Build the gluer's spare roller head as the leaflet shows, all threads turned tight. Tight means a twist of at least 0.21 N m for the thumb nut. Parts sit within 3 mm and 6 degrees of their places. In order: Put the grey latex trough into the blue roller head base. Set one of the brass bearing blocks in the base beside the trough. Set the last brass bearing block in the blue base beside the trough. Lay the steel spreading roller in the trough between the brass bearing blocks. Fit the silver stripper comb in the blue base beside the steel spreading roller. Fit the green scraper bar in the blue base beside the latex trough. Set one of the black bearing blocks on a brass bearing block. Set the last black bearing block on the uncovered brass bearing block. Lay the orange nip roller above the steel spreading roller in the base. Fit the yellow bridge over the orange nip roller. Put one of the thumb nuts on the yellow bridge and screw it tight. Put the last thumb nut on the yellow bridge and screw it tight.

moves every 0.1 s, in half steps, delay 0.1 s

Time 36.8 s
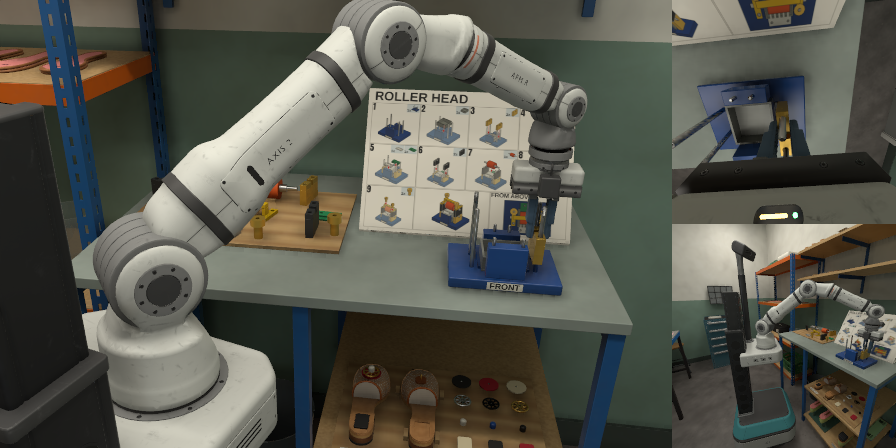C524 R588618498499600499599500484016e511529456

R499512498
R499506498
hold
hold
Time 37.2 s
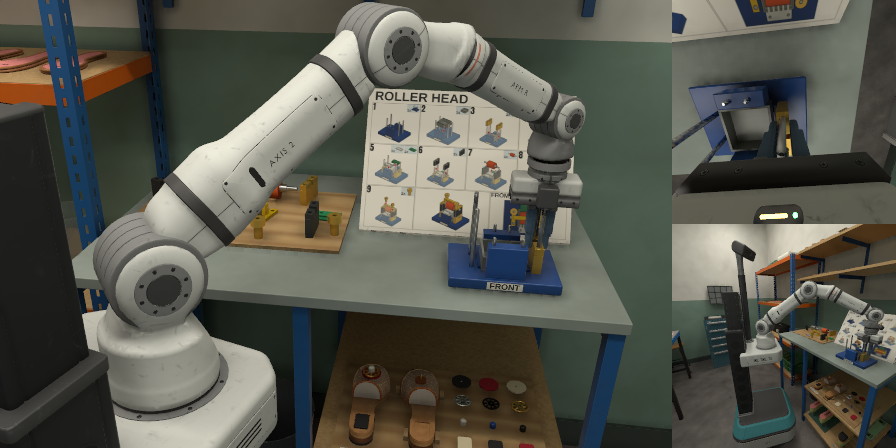C524 R588622498499600499599500484016e512530456

R500498500499500498510
R500498500499500498508
hold
hold
R499498498
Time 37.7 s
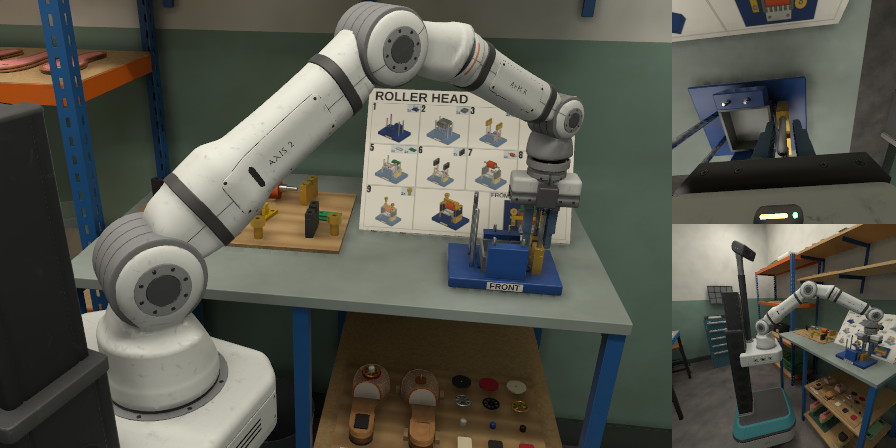C524 R588622498500600499599500484024e512530456

R499478498
R500454500
R500426500
R500412500
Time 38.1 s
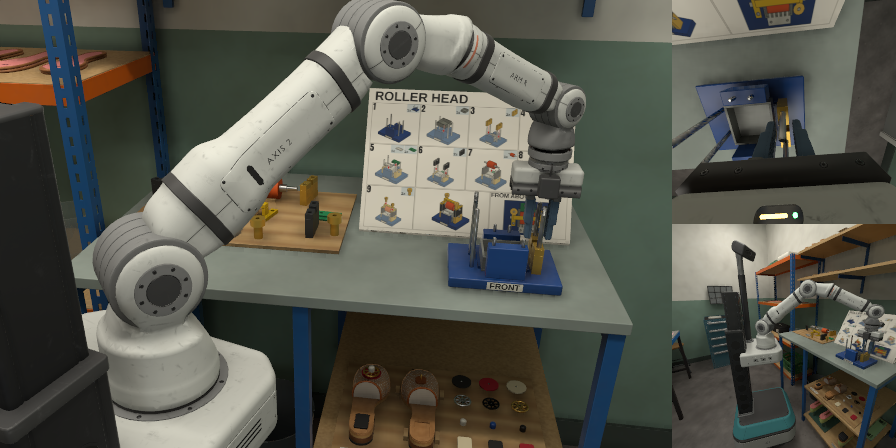C524 R588614498500600499599500484024e510527455

R500402500
R497406502
R478420514505500496500
R454440528510502490518
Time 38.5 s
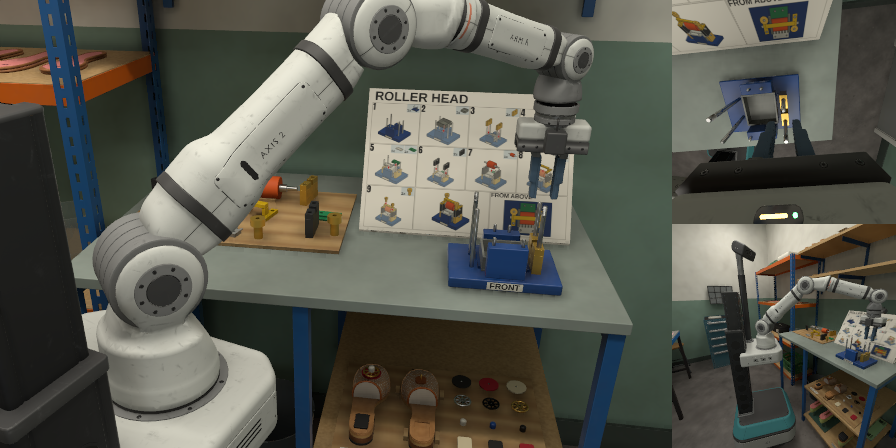C524 R587597498500600499599499483024e507524454

R427470543516504485500
R410496554520504480500
R404510559521504481500
R402508560519504483500
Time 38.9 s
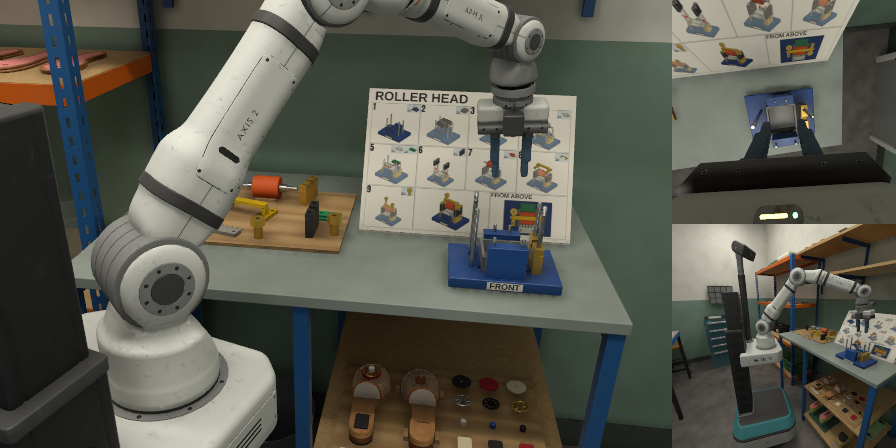C524 R572592508513599511598489481041e493511451

R404510559517506487500
R402510560515504491500
R401510559514504495500
R400510557512504499500
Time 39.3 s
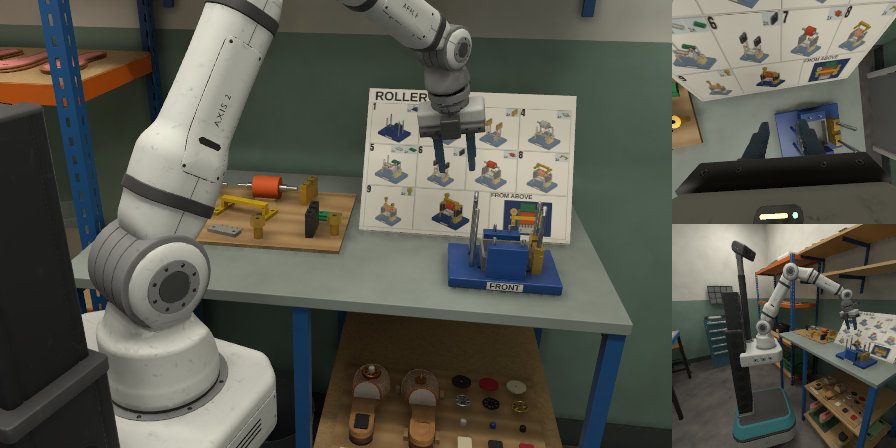C524 R552594520522595522596483476042e478502449

R398510558508504504500
R400510560508502507500
R400510560506502508500
R400512560505504509500
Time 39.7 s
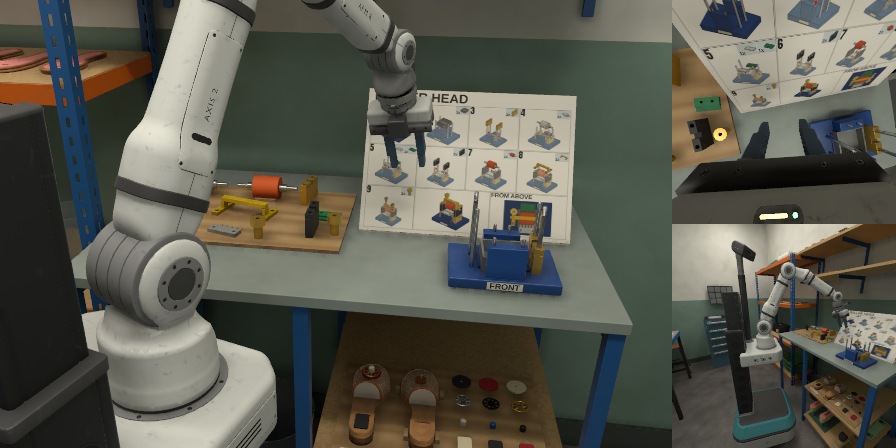C524 R529596534521594527595487472042e467499452

R402514563505504509500
R407516566505504509500
R411518571505502506500
R413518577505502506500
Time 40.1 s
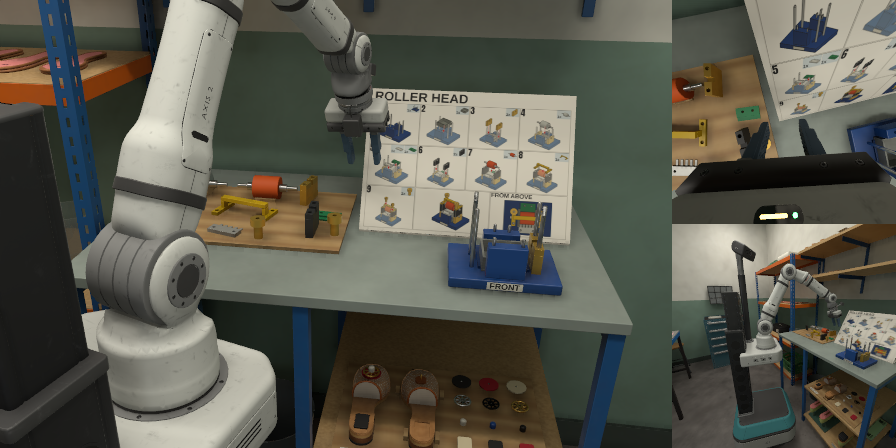C524 R509600549516594529595493469042e462501458

R418520581505504506500
R422524583502504506500
R425526583504504505500
R428526583504502505500
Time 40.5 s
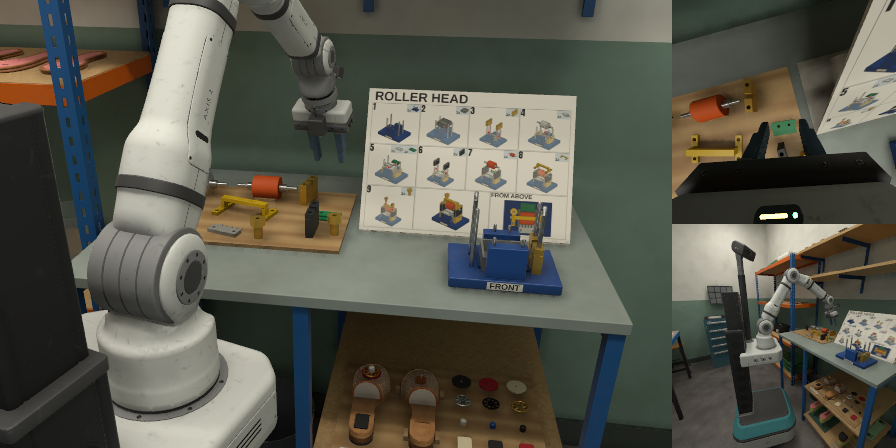C524 R495604564514594531594497466042e460505466

R440532569504502505500
R456540551
R476538528501502502500
R491530512
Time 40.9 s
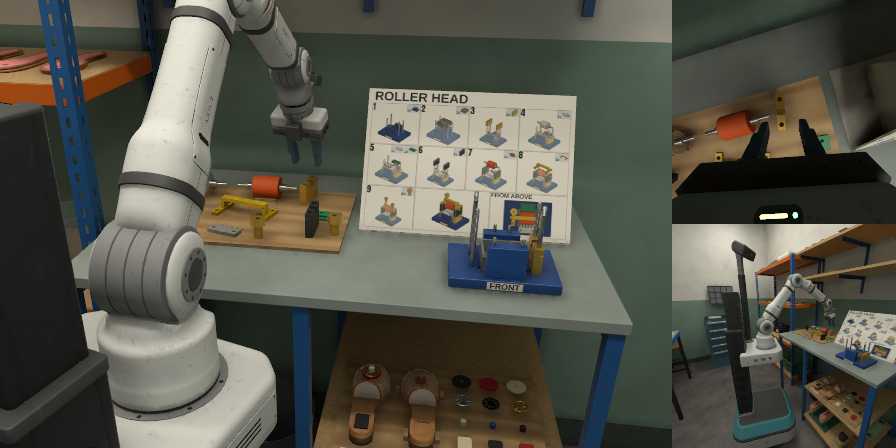C524 R484612577513594532593500465042e456513479

R498516501
hold
hold
hold
hold
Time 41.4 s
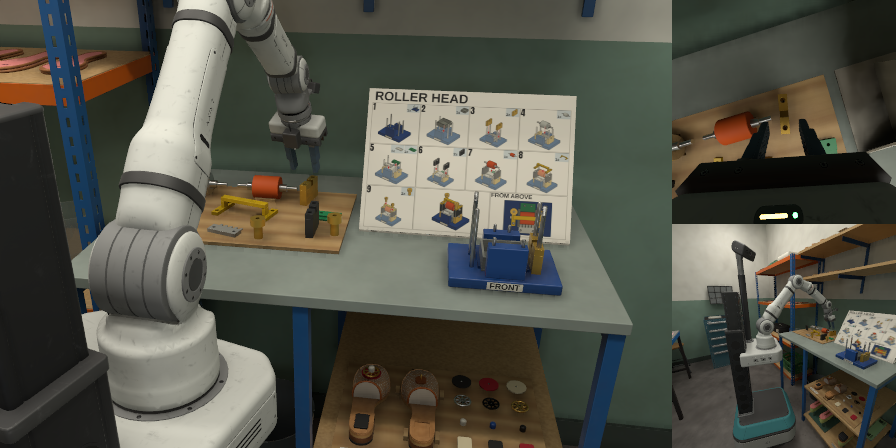C524 R483614578512594532593500464042e457514480

R500518500
R499536498500498500500
R499544498
R502538499
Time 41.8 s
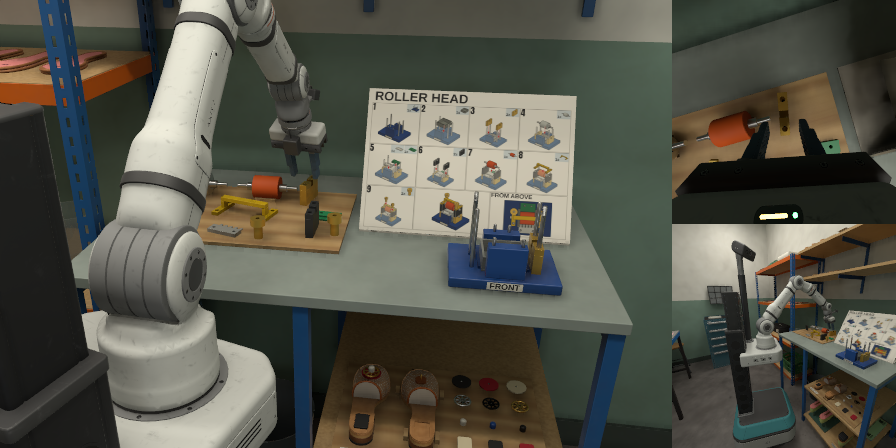C524 R483620578512594532594500465042e457515482

R502530499
R500522500
R499510498
hold
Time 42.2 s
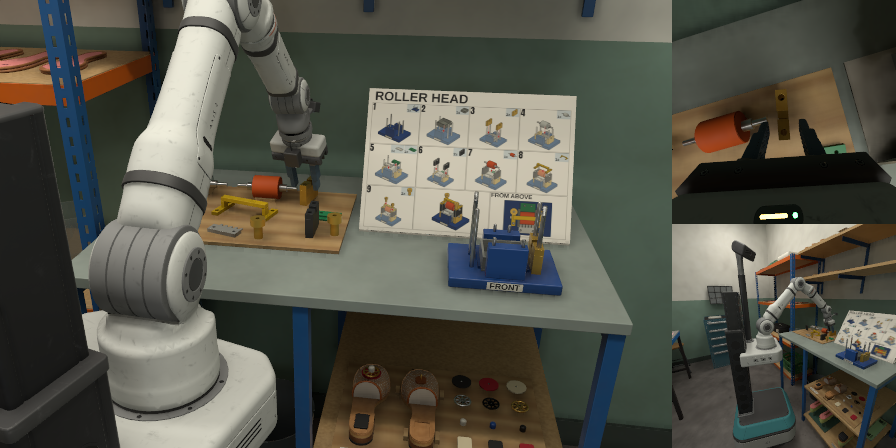C524 R483625577512594532594500465042e458517484

R500500500
R500500500500500500460
R500500500500500500460
R500500500500500500460
hold
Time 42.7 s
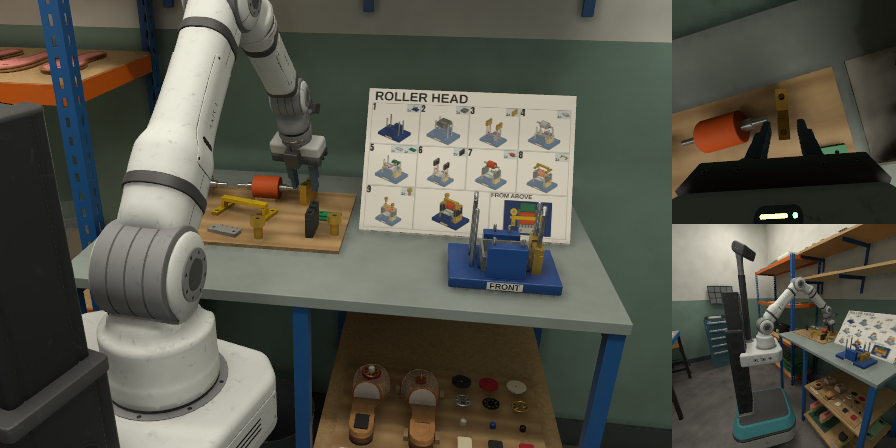C524 R483625577512594532594500465032e458517484

hold
hold
hold
hold
R500480500
